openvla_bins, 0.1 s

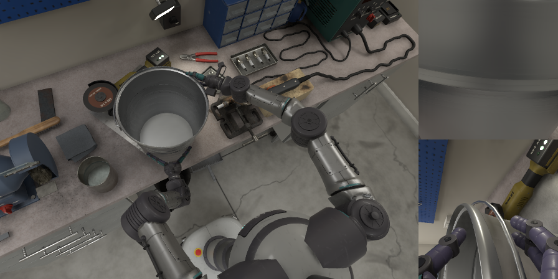R -57 -202 823, -87 -31 38, 35 14 93, 35, tips 0 -24 97, 8 23 97, -8 23 97. L -135 31 869, -22 -88 42, 97 -15 18, 83, tips 0 69 83, 8 -71 81, -8 -69 84. Camera 947, 11 -37 -92

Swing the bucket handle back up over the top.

128 127 124 138 131 121 108 128 128 128 128 128 128 128 128 128 128 128 128 128 128 128 255 128 128 128 128 128 128 128 128 128
